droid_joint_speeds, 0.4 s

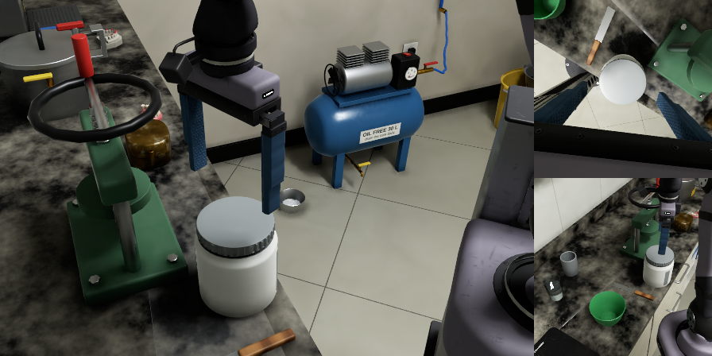R joints 96 16 99 0 65 104, 18 -402 212, 0 1 -100, -35 -94 -1, 128. Torso joints 882. Camera 548 -132 656, -74 -31 -60, -38 92 0

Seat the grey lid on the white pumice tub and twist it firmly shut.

[0.01, -0.07, -0.15, 0.00, 0.22, -0.01, 0.00, 0.000]
